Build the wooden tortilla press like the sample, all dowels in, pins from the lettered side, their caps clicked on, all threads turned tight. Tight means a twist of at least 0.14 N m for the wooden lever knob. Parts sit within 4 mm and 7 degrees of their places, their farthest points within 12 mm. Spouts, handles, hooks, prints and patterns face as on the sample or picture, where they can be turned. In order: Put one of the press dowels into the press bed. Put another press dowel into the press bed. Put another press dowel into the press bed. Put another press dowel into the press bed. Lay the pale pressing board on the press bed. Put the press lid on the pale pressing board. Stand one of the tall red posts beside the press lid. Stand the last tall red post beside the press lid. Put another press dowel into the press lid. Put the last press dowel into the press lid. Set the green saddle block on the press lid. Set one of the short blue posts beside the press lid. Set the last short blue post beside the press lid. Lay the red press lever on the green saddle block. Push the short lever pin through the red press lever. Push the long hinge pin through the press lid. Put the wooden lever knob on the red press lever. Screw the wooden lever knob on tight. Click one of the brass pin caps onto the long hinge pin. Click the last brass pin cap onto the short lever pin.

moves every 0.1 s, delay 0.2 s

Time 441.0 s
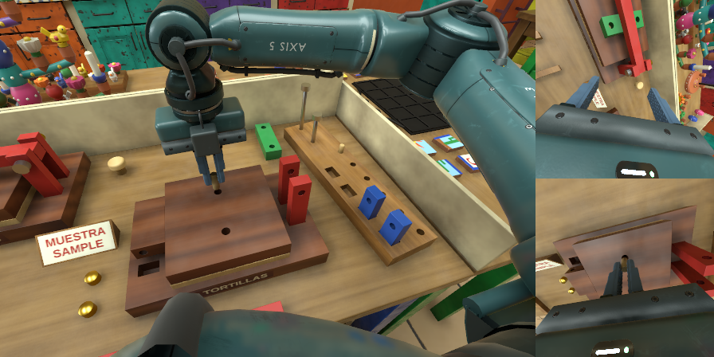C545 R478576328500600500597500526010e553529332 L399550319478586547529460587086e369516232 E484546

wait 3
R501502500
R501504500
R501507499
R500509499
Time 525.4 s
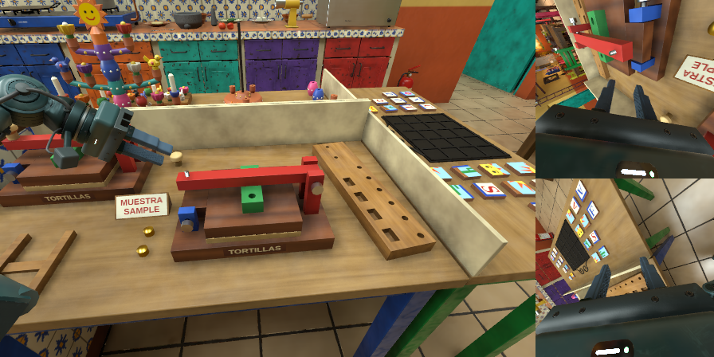C538 R607551306527585545476551418052e630528220 L451570363576561524435571525034e373539284 E520538

B498510490
B499505495
hold
hold
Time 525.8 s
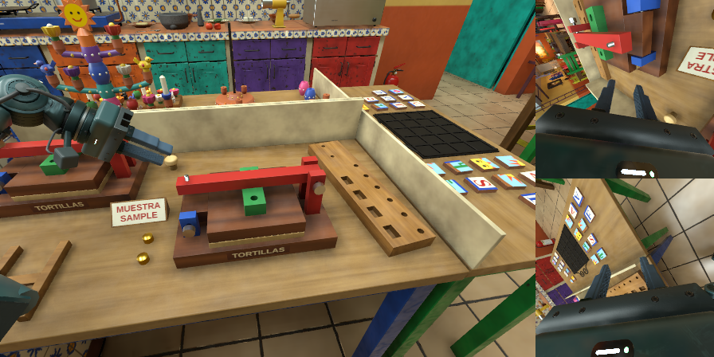C538 R607551306527585545476551418052e631528221 L451570363576561524435571525034e374539283 E520538

hold
hold
L497504511499499506520
L493509523498498512500
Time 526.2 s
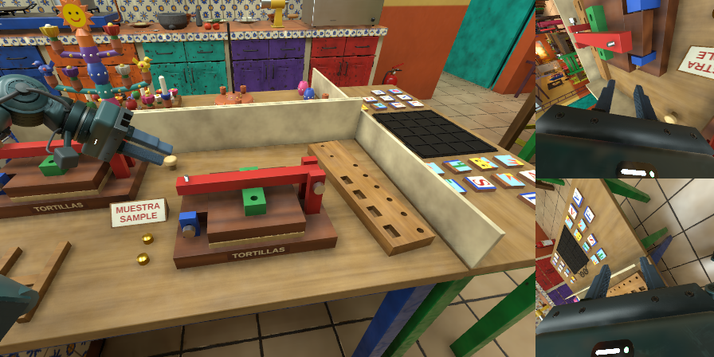C538 R607551306527585545476551418052e631528221 L451570363576561524435571525034e374539283 E520538

L488515535498497519500
L483519545498497525500
L480521551497496528500
L479522553497495529500
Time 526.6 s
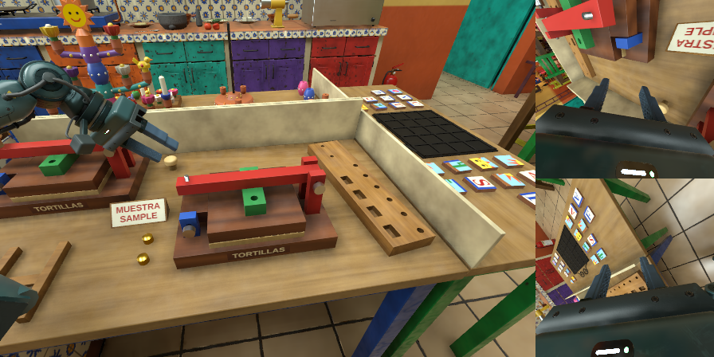C538 R607551306527585545476551418052e631528221 L446576377556579525417551522054e380544298 E520538

L478521552498495529500
L480520549499495527500e543497543
L485519537499496521500
L490517523500498514500
